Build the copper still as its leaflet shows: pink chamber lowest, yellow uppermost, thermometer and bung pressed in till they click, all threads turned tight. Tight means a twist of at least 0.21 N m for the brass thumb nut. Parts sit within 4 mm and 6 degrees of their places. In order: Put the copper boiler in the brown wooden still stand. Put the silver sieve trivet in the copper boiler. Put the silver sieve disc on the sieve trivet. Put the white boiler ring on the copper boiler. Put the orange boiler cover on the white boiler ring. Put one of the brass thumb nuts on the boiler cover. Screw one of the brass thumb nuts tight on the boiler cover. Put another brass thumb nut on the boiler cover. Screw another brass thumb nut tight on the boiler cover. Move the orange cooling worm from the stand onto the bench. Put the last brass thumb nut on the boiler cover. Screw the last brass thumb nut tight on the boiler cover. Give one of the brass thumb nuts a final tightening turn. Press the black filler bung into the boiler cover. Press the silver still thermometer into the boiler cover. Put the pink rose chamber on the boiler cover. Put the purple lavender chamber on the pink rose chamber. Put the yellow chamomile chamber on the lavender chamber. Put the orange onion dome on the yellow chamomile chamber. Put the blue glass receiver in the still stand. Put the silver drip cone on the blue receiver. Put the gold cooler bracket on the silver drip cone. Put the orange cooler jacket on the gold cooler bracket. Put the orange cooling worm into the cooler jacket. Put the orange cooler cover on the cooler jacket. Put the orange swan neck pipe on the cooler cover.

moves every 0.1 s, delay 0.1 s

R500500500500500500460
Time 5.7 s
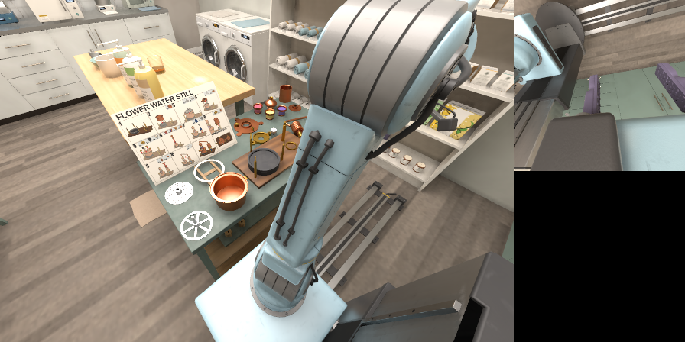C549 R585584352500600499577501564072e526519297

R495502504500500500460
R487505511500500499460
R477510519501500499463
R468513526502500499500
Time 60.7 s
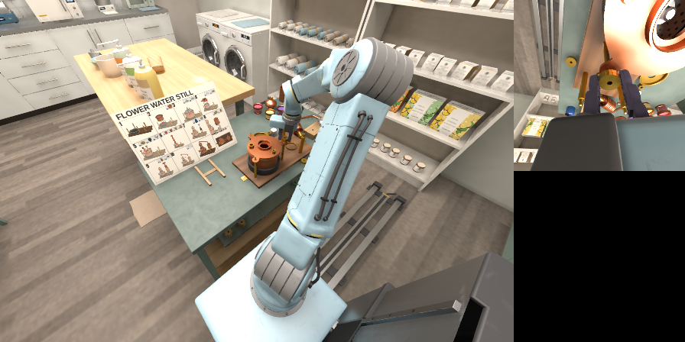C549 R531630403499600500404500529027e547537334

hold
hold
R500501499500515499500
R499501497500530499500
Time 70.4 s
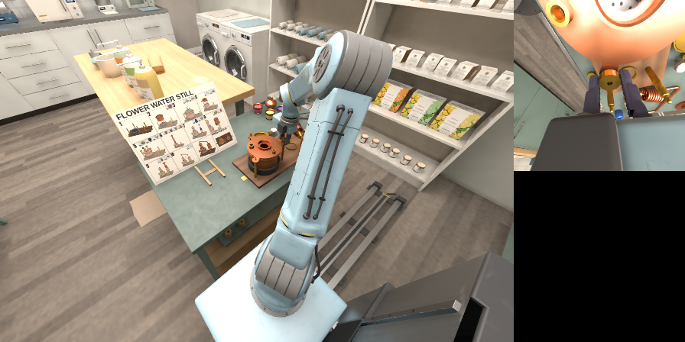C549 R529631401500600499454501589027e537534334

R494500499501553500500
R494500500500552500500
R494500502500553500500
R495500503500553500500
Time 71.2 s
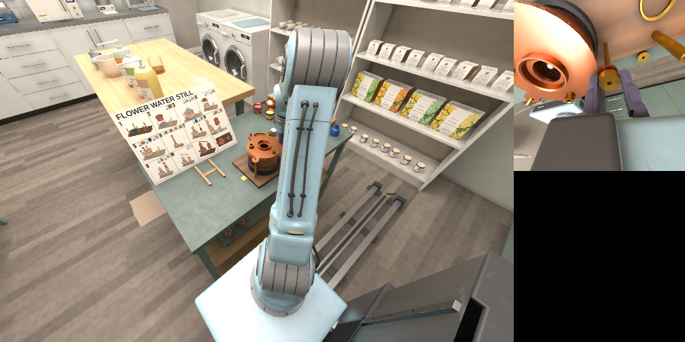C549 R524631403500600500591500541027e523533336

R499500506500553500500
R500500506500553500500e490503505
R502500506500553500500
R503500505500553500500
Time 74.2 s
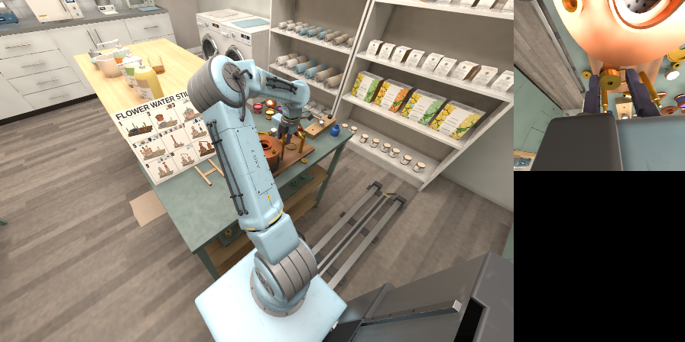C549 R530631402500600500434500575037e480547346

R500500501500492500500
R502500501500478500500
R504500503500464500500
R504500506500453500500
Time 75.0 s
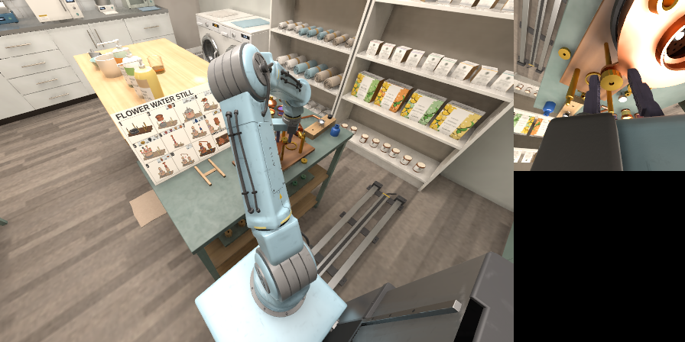C549 R531631405500600499400500491037e492541344

R496500507500444500500
R495499505500444500500
R494500504500444500500
R493500502500445500500
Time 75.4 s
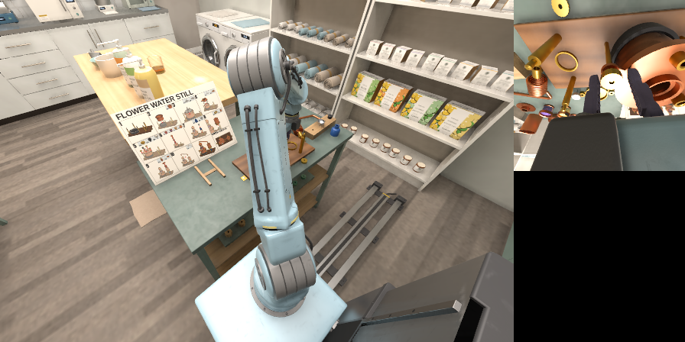C549 R530631408500600500442500418037e501538343

R492500501500445500500
R492500499500444500500
R493500498500444500500
R493500496500444500500
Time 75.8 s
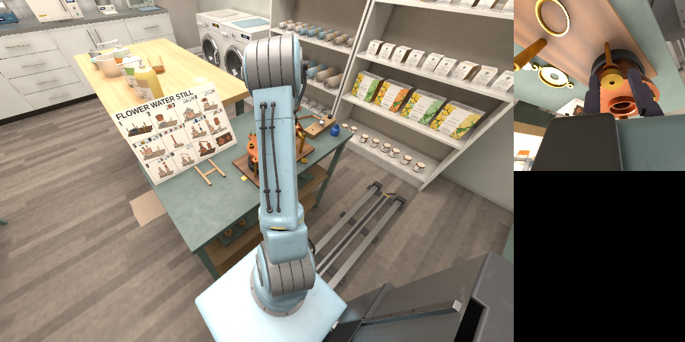C549 R526631408500600500523500403037e507536341

R494500495500445500500
R495500494500444500500
R497500493500444500500
R498500492500444500500
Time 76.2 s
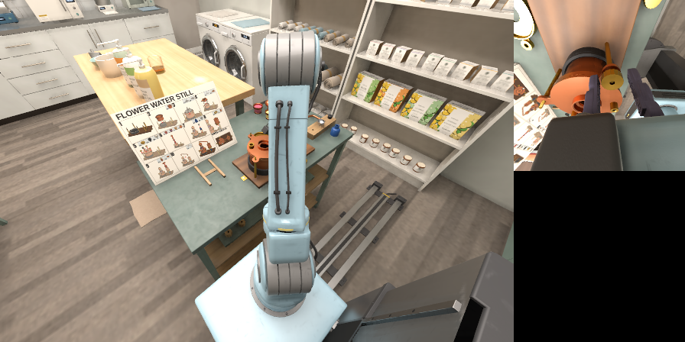C549 R524631406500600500589500454037e514534339

R500500492500444500500
R502499492500445500500
R503500493500446500500
R505500494501447500500e519498495
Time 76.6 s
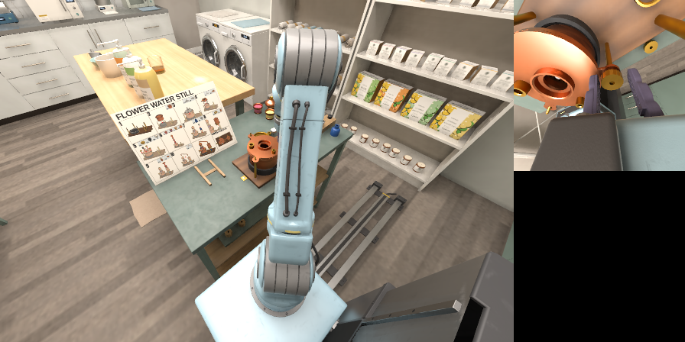C549 R524631403500600499593500538037e520533336

R506500495501447500500
R507500496500446500500
R506501498500446500500
R508500500500447500500
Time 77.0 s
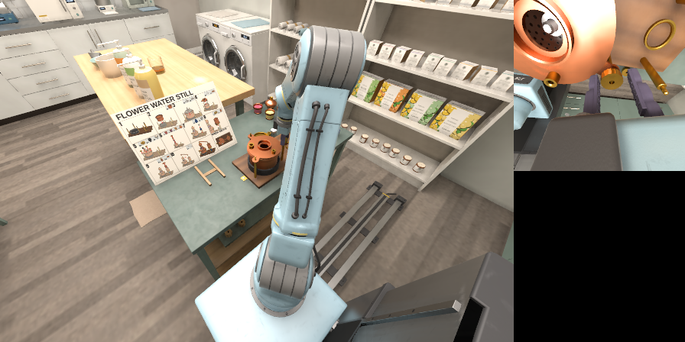C549 R526631401500600500535500594037e528532334

R508500501500447500500
R507500502500447500500
R506500503500447500500
R506500504500446500500
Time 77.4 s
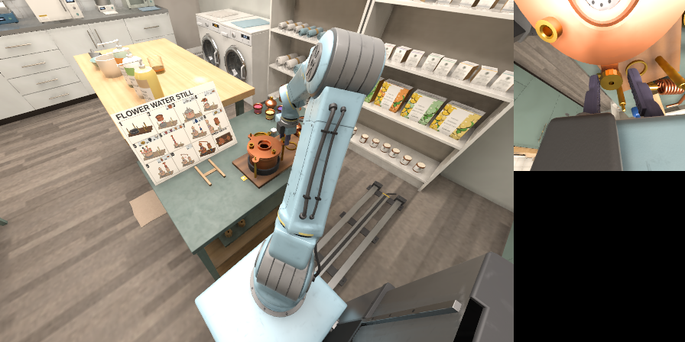C549 R529631401500600500457500590037e535533334

R505501506500448500500
R502500506500460500500
R499500504500472500500
R499500502500485500500
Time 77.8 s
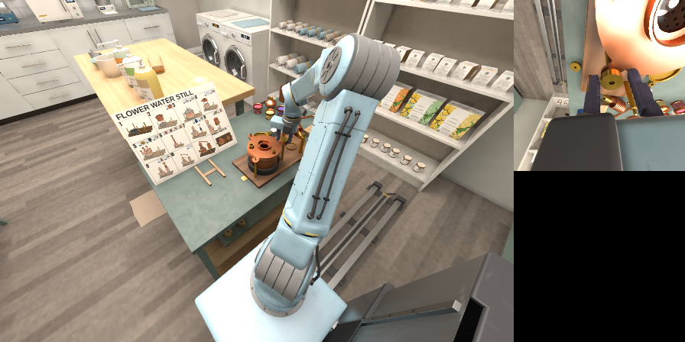C549 R531631403500600500407500537037e541536335

R500500501500495500463
hold
hold
hold
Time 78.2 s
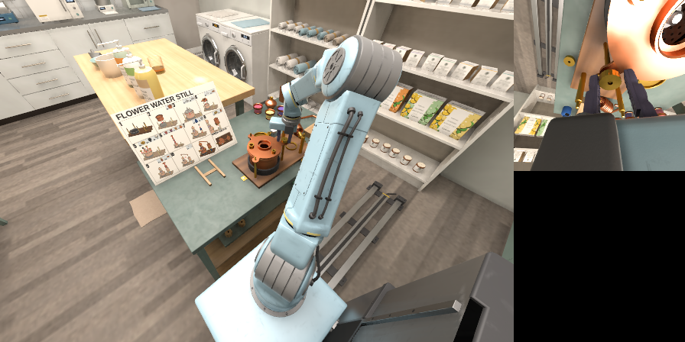C549 R531631404500600500403500524028e542536335

hold
hold
hold
hold
R500500498500514500500
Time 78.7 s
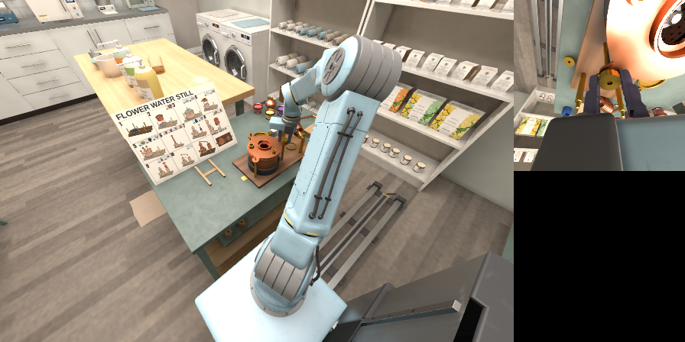C549 R531631404500600500403500524027e542536335

R499500497500529500500
R498500496500541500500
R497500495500548500500
R496500496500551500500
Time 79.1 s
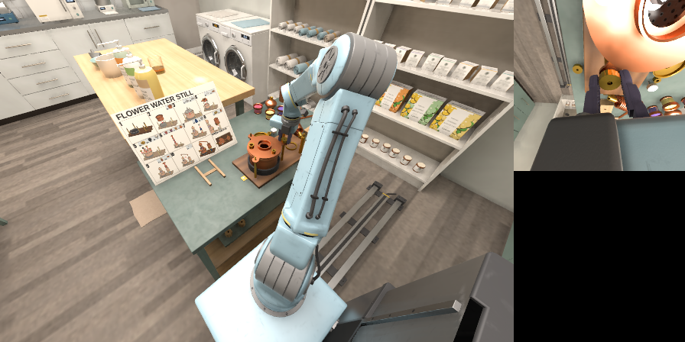C549 R530631403500600500420500559027e539535335

R495500497500553500500
R494500498500553500500
R494500499500553500500
R494500500500553500500
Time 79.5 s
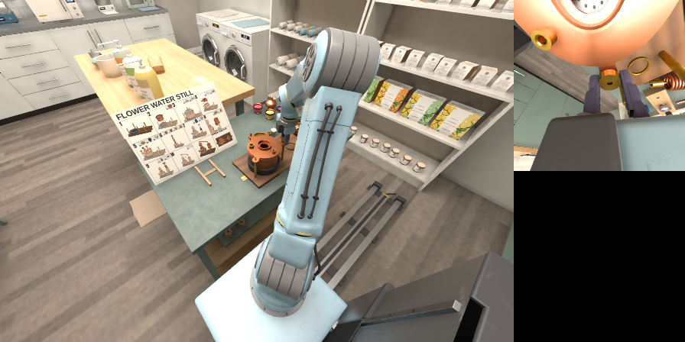C549 R528631401500600499486501599027e531533334

R494500502500553500500e488499502
R494500503500553500500
R495500504500554500500
R496500505500553500500
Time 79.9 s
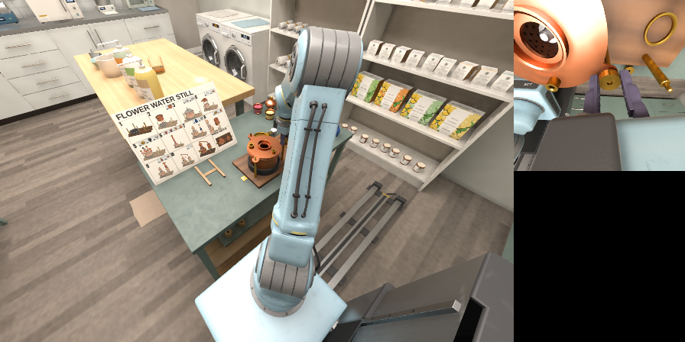C549 R525631402500600500562500578027e525532335

R497500506500553500500
R498500506500553500500
R499500506500552500500
R500500507500553500500
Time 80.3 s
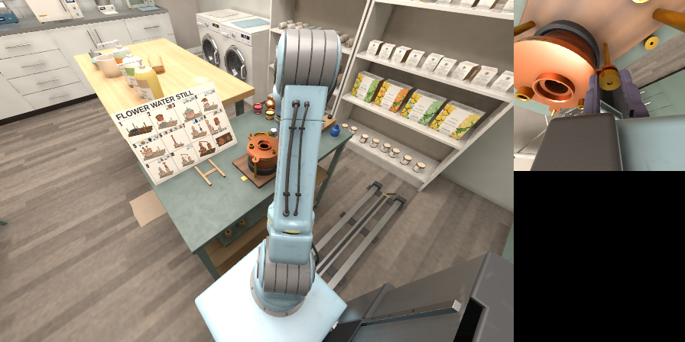C549 R524631404500600500600500509027e518533337

R502500506500553500500
R503500506500552500500
R504500505500553501500
R505500504500553501500
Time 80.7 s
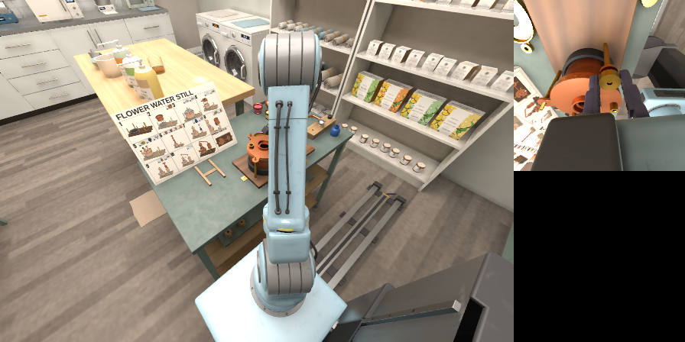C549 R525631406500600499575499434027e512535340

R505500503500553500500
R506500502500552500500
R506500501500553500500
R506500499500553500500
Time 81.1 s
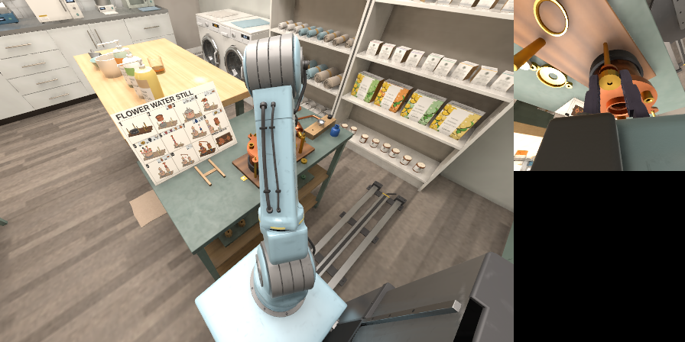C549 R527631408500600499504499400027e506537342

R506500498500553500500
R505500497500553500500e487504502
R504500496500552500500
R503500495500553500500
